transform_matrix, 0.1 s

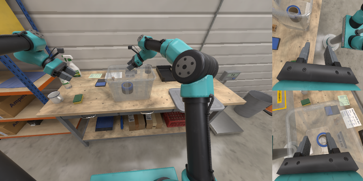R 717 -5 1196, 13 76 -63, 99 -7 12, 48. L 543 340 1231, 1 -71 -71, -100 -1 0, 45. Camera 54 -6 1510, 76 -6 -65, -8 -100 0
right matrix: -0.044 0.991 0.130 0.717 0.641 -0.072 0.764 -0.005 0.766 0.117 -0.632 1.196; gripper: 0.048
left matrix: 0.010 -1.000 0.006 0.543 -0.708 -0.012 -0.706 0.340 0.706 0.003 -0.708 1.231; gripper: 0.045

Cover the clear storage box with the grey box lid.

right matrix: -0.076 0.963 0.257 0.707 0.704 -0.131 0.698 -0.046 0.706 0.234 -0.668 1.205
